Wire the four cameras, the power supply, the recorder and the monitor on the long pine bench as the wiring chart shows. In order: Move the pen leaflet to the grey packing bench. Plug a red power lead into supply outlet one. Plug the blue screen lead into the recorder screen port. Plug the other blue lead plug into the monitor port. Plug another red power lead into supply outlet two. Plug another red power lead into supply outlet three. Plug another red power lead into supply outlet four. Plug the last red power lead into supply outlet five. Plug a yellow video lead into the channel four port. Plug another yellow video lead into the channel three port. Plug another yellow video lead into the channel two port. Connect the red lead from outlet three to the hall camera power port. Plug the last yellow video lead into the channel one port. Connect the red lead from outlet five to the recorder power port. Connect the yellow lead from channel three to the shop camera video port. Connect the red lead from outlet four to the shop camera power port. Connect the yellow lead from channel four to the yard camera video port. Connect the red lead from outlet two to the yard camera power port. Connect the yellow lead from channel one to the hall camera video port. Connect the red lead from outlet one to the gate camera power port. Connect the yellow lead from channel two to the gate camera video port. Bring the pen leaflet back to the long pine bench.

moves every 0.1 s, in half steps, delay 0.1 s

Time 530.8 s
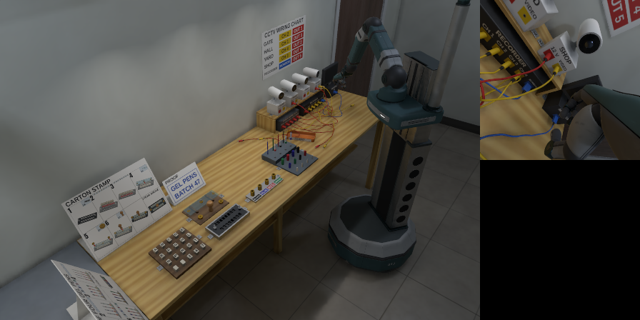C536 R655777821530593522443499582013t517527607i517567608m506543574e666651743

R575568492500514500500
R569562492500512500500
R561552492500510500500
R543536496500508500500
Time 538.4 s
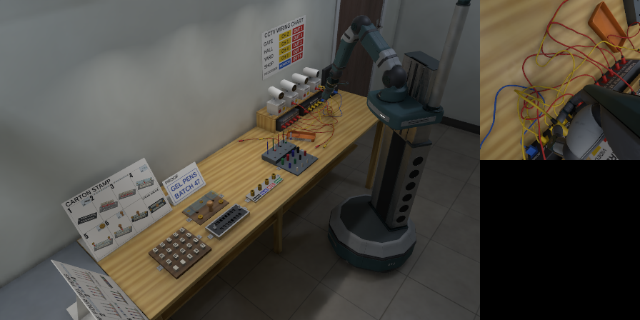C536 R622777794521561576441570460001t518534607i519554609m506545563e644644732

R422512551501484497500
R445510537502492499500
R468508523500496500500
R486504509500498500500
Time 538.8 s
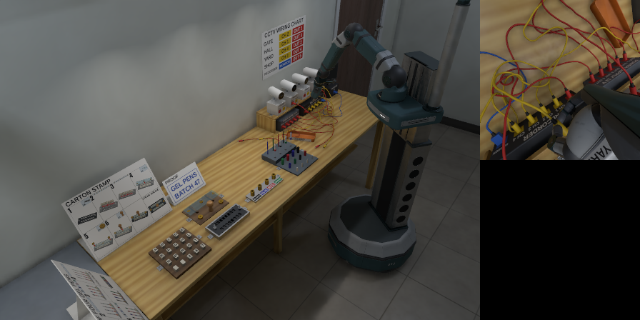C536 R606779805512560579449572453001t518534607i519554609m506545563e638654734

R494500502t501509495i503486489
Rt501505498i502490493m500500499
Rt501504498
Rt500504498
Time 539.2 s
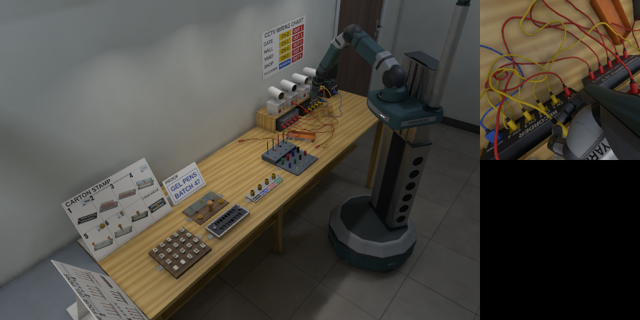C536 R604780806512560579449572453001t518534607i519554609m506545563e637655735

hold
R500500500
R497504505
R492508509
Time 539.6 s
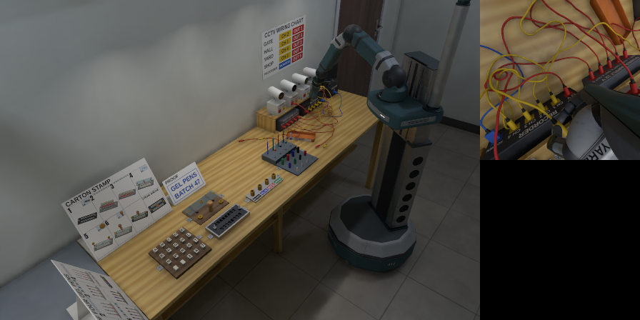C536 R604780806512560579449572453002t518533607i519554609m506545562e637656735

R492508509
R494506506
R497502503
hold
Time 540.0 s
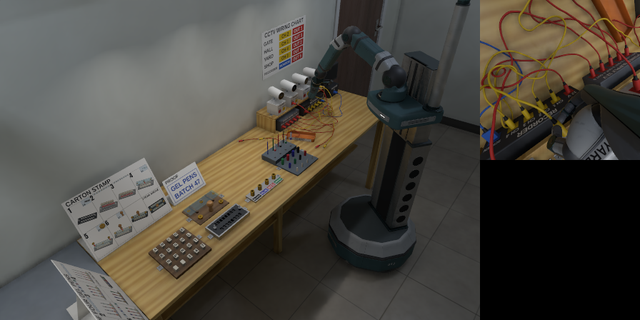C536 R602781808512560579449572453002t518533607i519554609m506545562e636658736

R500500500
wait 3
R495500504
R492500507
R492500507
